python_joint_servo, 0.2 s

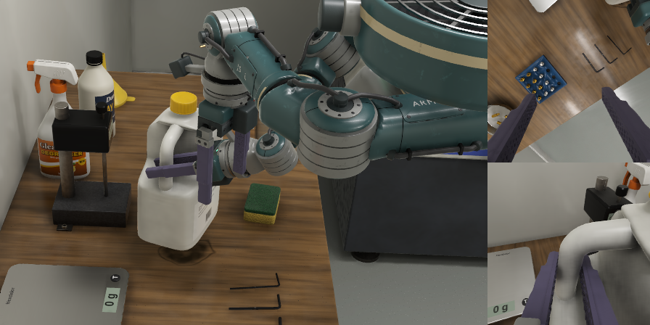R joints 45 18 -93 74 -20 -77 -66, 481 -148 1117, 87 -31 -39, -34 -94 -4, 24. L joints 84 20 -81 85 84 -97 -148, 370 70 1256, 0 0 -100, -53 -85 0, 80. Torso joints 859. Camera 384 971 1905, -4 -82 -57, -100 1 6
right.servo_j([0.794, 0.314, -1.617, 1.297, -0.351, -1.344, -1.152])
right.gripper.move(0.024)
left.servo_j([1.469, 0.351, -1.406, 1.492, 1.466, -1.693, -2.576])
left.gripper.move(0.080)
torso.move(0.859)

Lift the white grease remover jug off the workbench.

right.servo_j([0.796, 0.298, -1.705, 1.391, -0.392, -1.380, -1.173])
right.gripper.move(0.000)
left.servo_j([1.468, 0.350, -1.407, 1.489, 1.464, -1.692, -2.577])
